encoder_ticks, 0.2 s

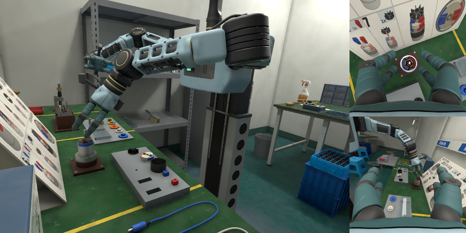R joints -40 116 12 94 23 78 138, 449 -240 287, 2 100 -7, 98 -1 20, 112, tips 19 -66 131, 19 66 131, -19 66 131, -19 -66 131. L joints 92 36 -104 101 -120 53 -35, 584 70 130, 54 -22 -81, -37 -93 0, 46, tips 19 32 131, 19 -31 131, -19 -30 131, -19 31 131. Torso joints 683. Base. Camera 680 663 323, -55 -79 -26, -83 55 6
1592,3373,2183,3115,2315,2937,3613,112,19,-66,131,19,66,131,-19,66,131,-19,-66,131,3100,2460,869,3195,686,2656,1652,46,19,32,131,19,-31,131,-19,-30,131,-19,31,131,683,0,0,2048

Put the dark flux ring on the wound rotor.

1593,3373,2182,3116,2314,2936,3614,112,19,-66,131,19,66,131,-19,66,131,-19,-66,131,3114,2578,856,3314,702,2645,1588,54,19,35,131,19,-35,131,-19,-35,131,-19,35,131,683,0,0,2048
